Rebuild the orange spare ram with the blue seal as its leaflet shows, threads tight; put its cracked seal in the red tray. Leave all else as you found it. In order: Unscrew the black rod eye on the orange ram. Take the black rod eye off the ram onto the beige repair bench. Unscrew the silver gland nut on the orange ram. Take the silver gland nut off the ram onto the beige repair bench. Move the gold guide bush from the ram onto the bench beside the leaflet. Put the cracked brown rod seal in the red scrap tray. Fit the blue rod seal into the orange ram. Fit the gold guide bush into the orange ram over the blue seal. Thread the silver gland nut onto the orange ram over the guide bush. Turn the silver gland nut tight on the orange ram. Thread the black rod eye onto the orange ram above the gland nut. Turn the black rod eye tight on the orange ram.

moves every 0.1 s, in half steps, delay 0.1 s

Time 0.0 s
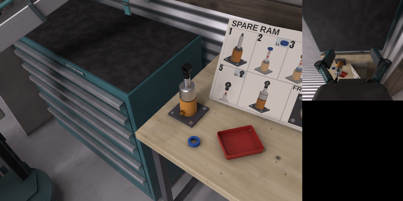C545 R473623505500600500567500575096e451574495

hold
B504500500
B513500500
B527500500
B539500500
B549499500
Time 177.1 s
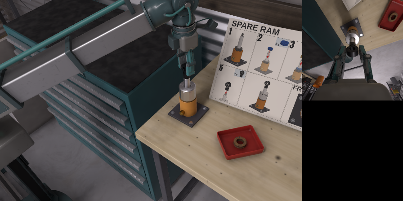C545 R511637422500600500542500409041e488587417

hold
hold
R499500499500492500500
R499500499500454500500
R500500500500408500500
R500500500500374500500
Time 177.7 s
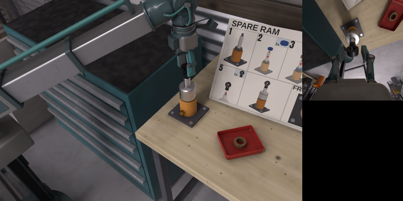C545 R511637422500600500546500411049e488587417

R500500500500358500500
R500500500500352500500
R500500500500350500500
R500500500500350500500
R500500500500350500500
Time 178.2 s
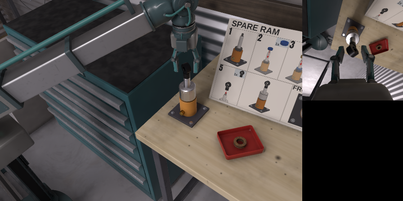C545 R511637422500600500599500484049e488587416

R500500500500348500500
R500500500500348500500
R500500500500348500500
R500500500500350500500
R500500500500350500500
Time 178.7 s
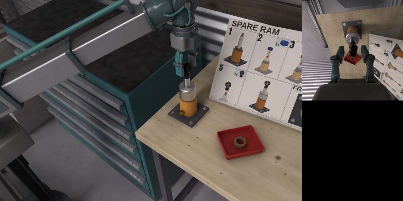C545 R511637422500600500563500578049e488587416

R500500500500352500500
R500500500500372500500
R500500500500398500500
R500500500500436500500
R500500500500466500500
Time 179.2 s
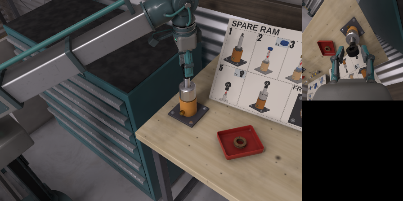C545 R511637422500600500474500597049e488587416

hold
R500500500500496500460
R500500500500498500460
R500500500500500500460
R500500500500500500460
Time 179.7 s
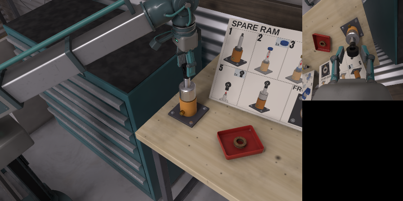C545 R511637422500600500460500592047e488587416

R500500500500500500462
hold
hold
hold
hold
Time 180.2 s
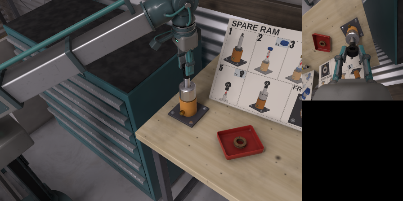C545 R511637422500600500460500592033e488587416

hold
R500500500500540500500
R501500499500580500500
R501500499500612500500
R501500499500624500500
R501500499500628500500
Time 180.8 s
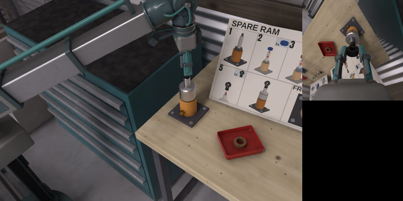C545 R511637422500600500492500600033e488587416

R501500499500630500500
R501500499499630501500
R501500499499630501500
R501500499500630500500
R501500499500630500500
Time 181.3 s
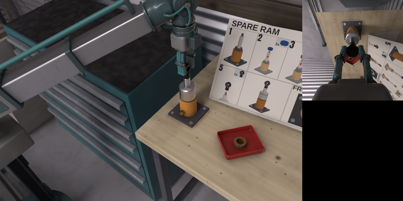C545 R511637422500600500572500569033e488587416

R501500499500630500500
R501500499500630500500
R501500499500630500500
R501500499500628500500
R501500499500606500500
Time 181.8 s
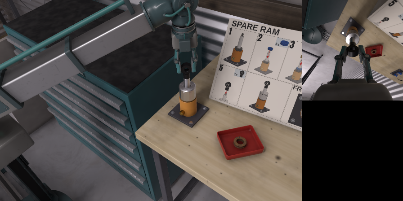C545 R511637422500600500599500486033e488587417

R501500499500582500500
R501500499500564500500
R501500499500554500500
R501500499500538500500
hold
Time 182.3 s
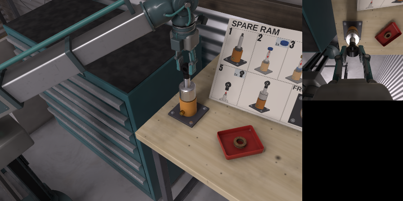C545 R511637422500600500575500434033e488587417

hold
R500500500500512500500
hold
hold
hold
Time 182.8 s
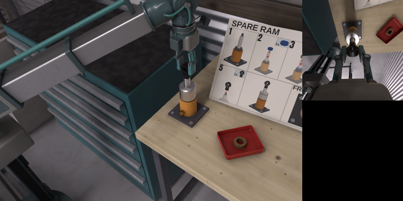C545 R511637422500600500570500429033e488587417

R501500499500508500521
hold
hold
hold
R499500501
hold
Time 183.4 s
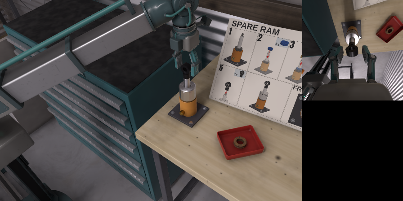C545 R512637421500600500568500427054e488587416

R499498501500500500540
R500480500500500500540
R500456500500500500537
R505422497
R517398493
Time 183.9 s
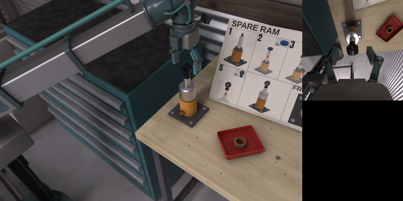C545 R511634422500600500568500427083e488585417

R544398480
R568416469
R573442466
R562462472
R540478482
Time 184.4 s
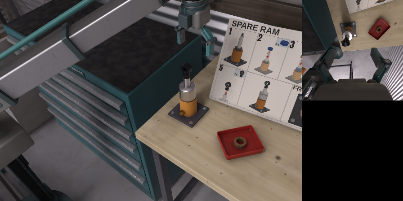C545 R520617418500600500568500427096e497569413

hold
hold
hold
hold
hold
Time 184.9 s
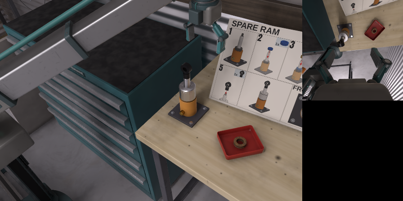C545 R525614416500600500568500427096e502566412

hold
hold
hold
hold
hold
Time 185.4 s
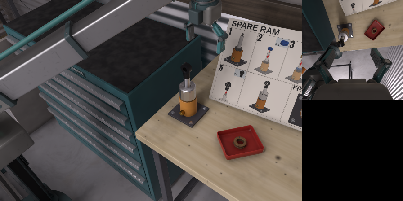C545 R525614416500600500568500427096e502566412

done
